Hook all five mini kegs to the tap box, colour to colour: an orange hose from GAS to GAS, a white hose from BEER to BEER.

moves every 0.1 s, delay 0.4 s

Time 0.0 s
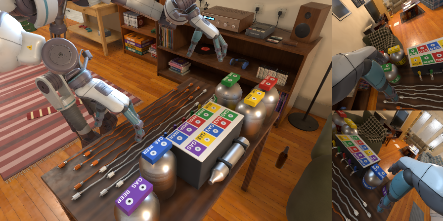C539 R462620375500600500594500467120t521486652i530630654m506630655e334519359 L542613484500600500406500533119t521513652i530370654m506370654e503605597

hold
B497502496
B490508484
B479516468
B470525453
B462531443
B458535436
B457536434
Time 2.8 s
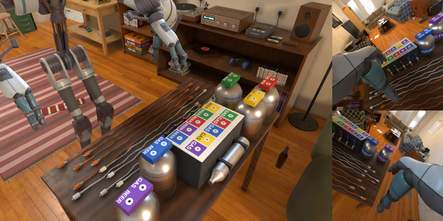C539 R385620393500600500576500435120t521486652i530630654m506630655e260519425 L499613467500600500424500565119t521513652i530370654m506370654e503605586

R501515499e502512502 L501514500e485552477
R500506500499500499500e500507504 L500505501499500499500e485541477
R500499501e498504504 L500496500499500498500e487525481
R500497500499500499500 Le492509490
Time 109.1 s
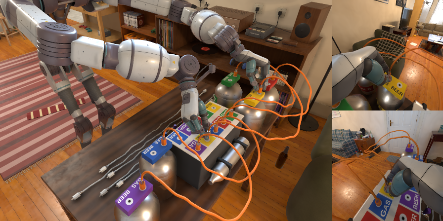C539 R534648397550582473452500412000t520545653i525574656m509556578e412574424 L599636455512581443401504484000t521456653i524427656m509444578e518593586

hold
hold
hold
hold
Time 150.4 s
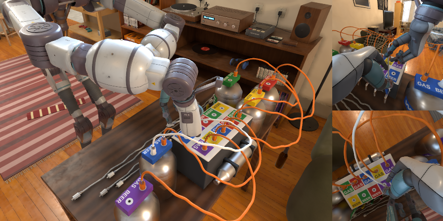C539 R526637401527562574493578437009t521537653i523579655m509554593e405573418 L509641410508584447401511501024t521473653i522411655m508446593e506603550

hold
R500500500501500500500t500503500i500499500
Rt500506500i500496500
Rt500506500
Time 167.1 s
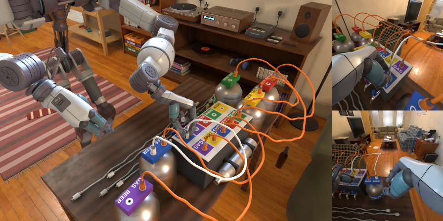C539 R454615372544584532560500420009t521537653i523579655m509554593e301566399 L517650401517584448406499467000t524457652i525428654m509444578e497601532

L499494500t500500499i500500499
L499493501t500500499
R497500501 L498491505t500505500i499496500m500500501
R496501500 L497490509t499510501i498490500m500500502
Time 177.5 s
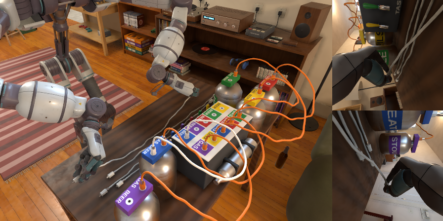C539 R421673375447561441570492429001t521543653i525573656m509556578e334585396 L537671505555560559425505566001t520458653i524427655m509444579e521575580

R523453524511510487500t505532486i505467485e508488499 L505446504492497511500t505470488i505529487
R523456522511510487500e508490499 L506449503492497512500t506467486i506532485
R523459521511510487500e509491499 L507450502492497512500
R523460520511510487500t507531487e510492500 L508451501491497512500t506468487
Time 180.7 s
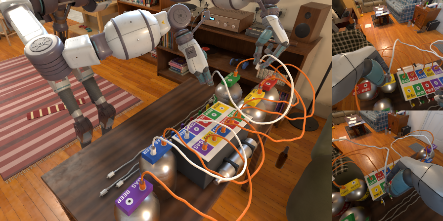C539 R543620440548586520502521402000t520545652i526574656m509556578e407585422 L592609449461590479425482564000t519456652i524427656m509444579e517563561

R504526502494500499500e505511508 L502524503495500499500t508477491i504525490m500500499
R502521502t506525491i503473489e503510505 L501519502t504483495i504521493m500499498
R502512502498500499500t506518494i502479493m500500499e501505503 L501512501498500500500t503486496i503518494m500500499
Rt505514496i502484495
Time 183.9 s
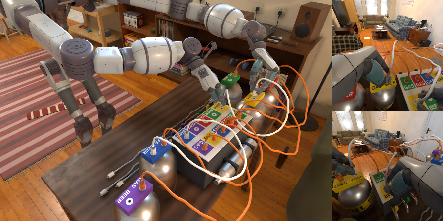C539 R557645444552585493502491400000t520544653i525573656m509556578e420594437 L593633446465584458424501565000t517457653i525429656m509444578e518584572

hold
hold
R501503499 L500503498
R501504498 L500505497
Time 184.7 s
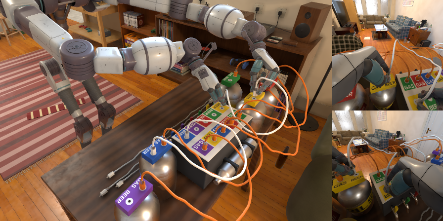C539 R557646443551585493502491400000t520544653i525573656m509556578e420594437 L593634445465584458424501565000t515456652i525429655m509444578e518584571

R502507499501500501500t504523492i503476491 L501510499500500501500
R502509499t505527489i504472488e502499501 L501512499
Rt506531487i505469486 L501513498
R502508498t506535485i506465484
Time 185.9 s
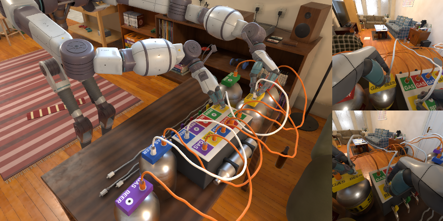C539 R557648443552585494502492400000t521545653i524573655m509556578e420595437 L593634445465584458424501565000t515456652i525429655m509444578e517585569

R489483500t506536484i507463483 L506485507499500503500
R484489500t506530487i506469486m500500499 L509490511499500505500t511464485i507537482m500500499
R485495500t505524491i505475490m500500498 L510496510499500506500t510471489i505531486m500499498
R489497501t504518494i503480493e493496492 L508499507499501504500t509477493i504524491
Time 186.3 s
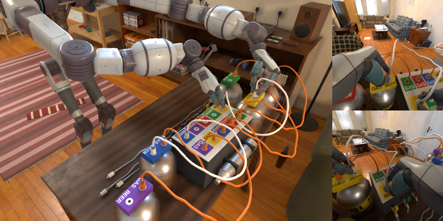C539 R556645443552585494502492400000t520545653i524573655m509556578e419594435 L594632445465583457424501565000t514456652i525429655m509444578e518584572

Rm500501500 L505501504t509480494i504522492
Rm500500501 Lm500501501
R499501501
Rm500499501
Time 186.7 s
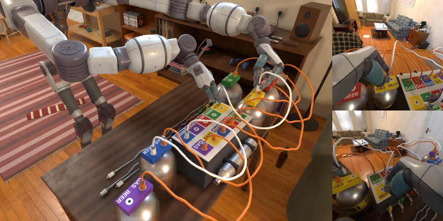C539 R550642443552585494502492400000t521545653i527574656m509556577e415593431 L597629449459580457425497566000t515456652i526429656m509443577e518583568

hold
hold
hold
hold
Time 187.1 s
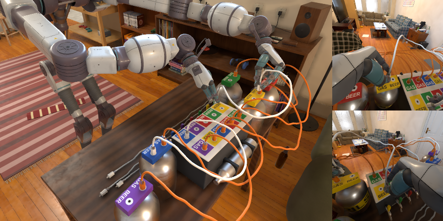C539 R550641443552585494502492400000t520544653i524574656m509556578e415592431 L597629449459580457425497566000t516457653i528429656m509444578e517583568

hold
hold
hold
hold
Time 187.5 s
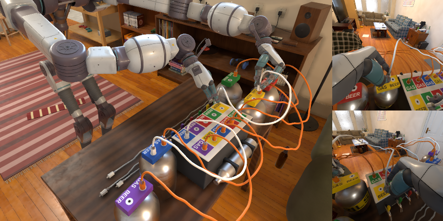C539 R550641443552586494502492400000t520544653i524574656m509556578e415592431 L597629449459580457425497566000t516457653i528429656m509444578e517583568

hold
hold
hold
hold
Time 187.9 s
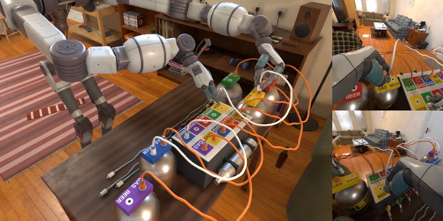C539 R550641443552586494502492400000t520544653i524574656m509556578e415592431 L597629449459580457425497566000t516457653i528429656m509444578e517583568

hold
hold
hold
hold
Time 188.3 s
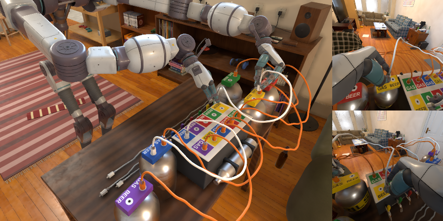C539 R550641443552586494502492400000t520544653i524574656m509556578e415592431 L597629449459580457425497566000t516457653i528429656m509444578e517583568

hold
hold
R502500500 L499501499
R509502502502500501500 L494502494505500501500
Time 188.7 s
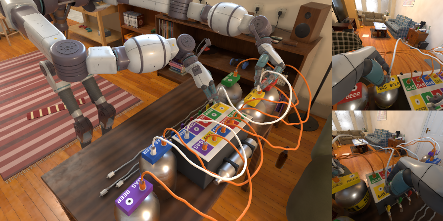C539 R550641443552586494502492400000t520544653i524574656m509556578e415592431 L597629449459580457425497566000t516457653i528429656m509444578e517583568

R517504503503500503500 L489505489510500502500
R518506503504500503500 L488505487511500501500t508477493i501524490m500500501
R514506500503501502500t505523492i505476491 L492508490509499501500t507478493
R507507498t505527489i505472488 L496506493t507479494i498522491
R503505498500500500500t504521493i503478492 L499506497502500500500
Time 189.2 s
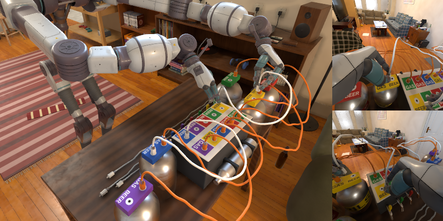C539 R553642444550587496502495400000t520544653i524574656m509556578e418592434 L595630447458582462425492565000t516457653i528429656m509444578e517581564

R500504498t504518494i498480492 Lt508476492i498525489
Rt506518494i497480492 L500502499t508478493i504523491
hold
hold
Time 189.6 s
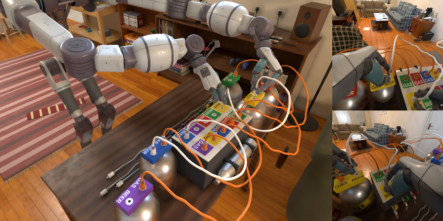C539 R557645444548588499502498400000t519545652i528573656m509556578e421593437 L593633445458585469424486564000t515457653i524429656m509444579e516580559

hold
hold
hold
hold
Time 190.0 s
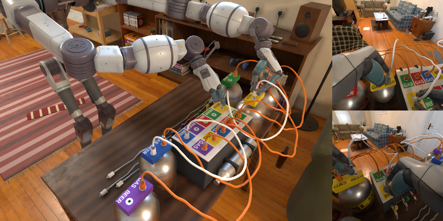C539 R557645444548588498502497400000t521544653i524574655m509556578e420593437 L593633445458585469424486564000t515458653i524429656m509444578e515580559

hold
hold
hold
hold
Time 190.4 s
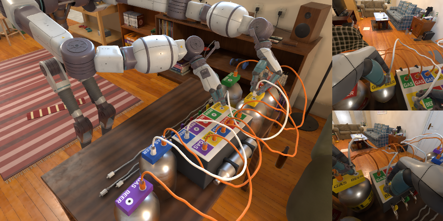C539 R557645444548588498502497400000t521544653i524574655m509556578e420593437 L593633445458585469424486564000t515458653i524429656m509444578e515580559

hold
hold
R501502499 L499503497
R501504498 L499505495
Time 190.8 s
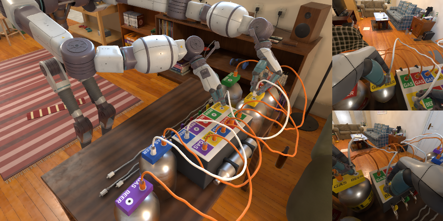C539 R557645444548588498502497400000t521544653i524574655m509556578e420593437 L593633445458585469424486564000t515458653i524429656m509444578e515580559

R501505497 L500506495t508475492i504525490
R500505497 L501505497t508471490i505529488
R500505498 L500506498t509467488i506532486
R501506499 L500508499t510464485i507536483
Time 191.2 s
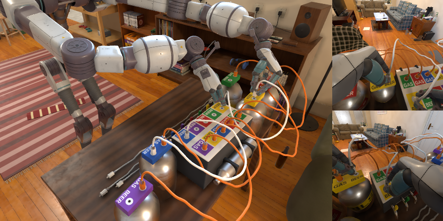C539 R557646443548588498502497400000t521544653i524574655m509556578e421594438 L593634444458585469424486564000t515458653i524429656m509444578e515580557

R501507499t503521492i504478492e501499500 L500509499t510460483i507539480
R501508499t503525491i505474490 L501511499t511457480i508543477e500500497
R502508499t503529488i505470487 Le500500497
Rt504532486i505466484
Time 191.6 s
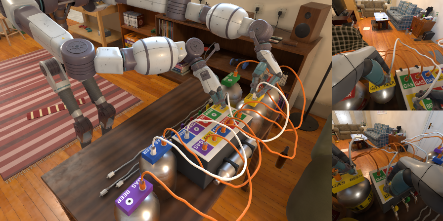C539 R557647443549587498502497400000t522544653i524574655m509556578e420594438 L593635443458585468424486564000t515457653i525430656m509444578e514580556

R503507498t505536484i503462481
Rt507538482i504459479 L501509499
hold
hold
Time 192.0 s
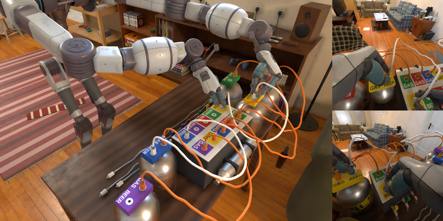C539 R557648443549587498502497400000t521546652i528574656m509556578e421594438 L593635443458585468424487564000t515457653i525430656m509444578e514580555

R502510497501500501500 L502512499501500501500
R503513497 L502515499
R503516497500500502500 L502518499
R503518497500500502500 L503520500501500501500
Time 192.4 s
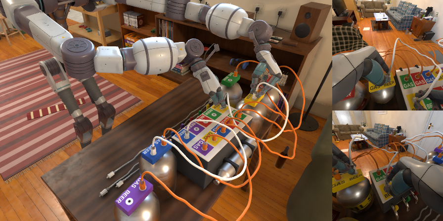C539 R557648443549587498502497400000t520545652i525574655m509556578e421594438 L593635443458585468424487564000t515457653i525430656m509444578e514580555

R504520497 L503521499
R504521497 L503521499501500502500
R504518497 L502521499
R504519497 L502522499
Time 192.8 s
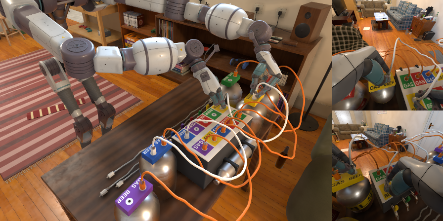C539 R557648443548587499502497400000t520546652i525574655m509556578e421594438 L593636444458585469424486564000t514457653i525430656m509444578e513580553

hold
hold
hold
R503513497t505535484i506462481 L502515499t512457480
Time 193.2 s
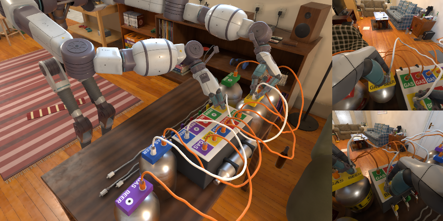C539 R557650443549587499502497400000t521546652i525574655m509556578e421595439 L593637444458585469424486564000t514457653i525430656m509444578e513580551

R502507498t502516495i502482494 L501508500501500501500t511464485i506535482m500500502
R501503498500500501500t499500500i499500500 L501504500t508488495i501511494m500501507
R500500499500500500500t500499500 L500500501499499500500t507510500i498487499m500503511
R499498499i500501500 L500498501t507516500i497481499m500501509
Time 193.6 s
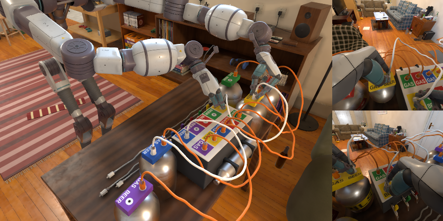C539 R557650443549587499502497400000t521545652i525574655m509556578e421596438 L593637444458585469424486564000t514457653i525430656m509444578e513580552

R500495499t501501499 L500496501t507517501i498480500m499500509
R498495500t501500499i501501499 L502497503t502510501i499489500m499499508
R496497500t501496499i500505499m500499502e498495496 L505495506t500502500i500498500m499497510
R494497500t501490500i499508499m500499507 L509490511t499499500m500497509
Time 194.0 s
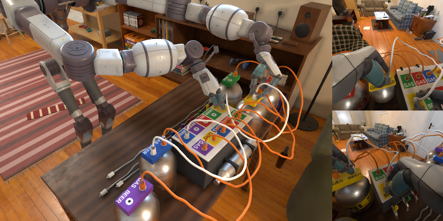C539 R557649442548587499502497400003t520542653i524576656m509556578e420596437 L593636444458585468424486563010t520464653i523420654m509447585e515580558

R493494500t501488501i498510500m500501508 L512485515
R491492501t500489501i498509500m500500507 L515479519m500499502
R489490501m500500507 L517474521m500500498
R487488502i499502500m500499506 L520470525i499501500
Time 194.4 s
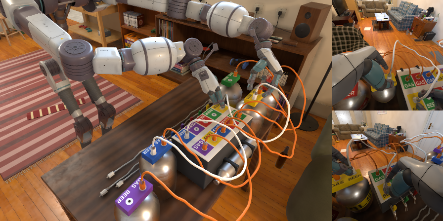C539 R555647442548587499502497400009t521539652i524580655m509555581e419594435 L595632446458585468424486563025t522473653i523410655m508445595e516579559

R484486501 L520467528501500500500m500501497
R476482498499499502500e485489482 L512466533502501498500m500501497e508480527
R467478495498498505500m500500501e481484477 L500468537503501496500e513484555
R461481490496497508500e478483475 L489476542506501493500e513488572
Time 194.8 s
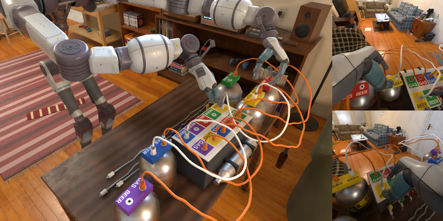C539 R551642443549587499502497400024t521528653i522589655m509555591e416592432 L602621455458585468424486563025t522473653i522411655m508445596e517573559

R459489488495496511500e477486477 L480484541507502492500e508490571
R457497483494495513500e476486477 L474492540509502491500
R456501478493494515500e475485478 L471496540511502489500
R455505477493493517500e475485479 L469500541513502488500
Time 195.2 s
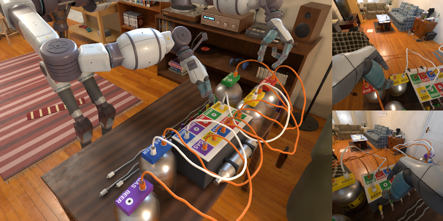C539 R539633441544590497505494400024t521528653i522589655m509554592e408587423 L604608469463589472424488563024t522473653i522412655m508445593e521566578

R456506478493493518500e477486482 L469502541513502487500
R459508479492493518500e479487485 L470506539513502487500
R461510480492493517500e481488487 L471508537513502488500
R463511480492493517500e483489489 L472513534513502488500
